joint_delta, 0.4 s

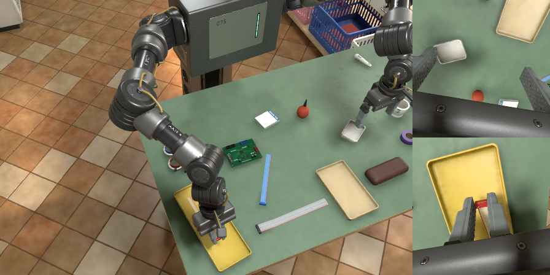R joints 105 33 -125 78 -55 8 -47, 666 -335 923, 25 2 -97, 7 -100 0, 17. L joints 124 21 -125 85 -72 33 149, 585 240 1081, 0 0 -100, 0 -100 0, 110. Torso joints 724. Base. Camera 1041 -541 1965, -55 25 -80, 43 90 -1

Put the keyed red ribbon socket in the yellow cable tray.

R439478496441543487479483 L500501500501500500500500 B500500500
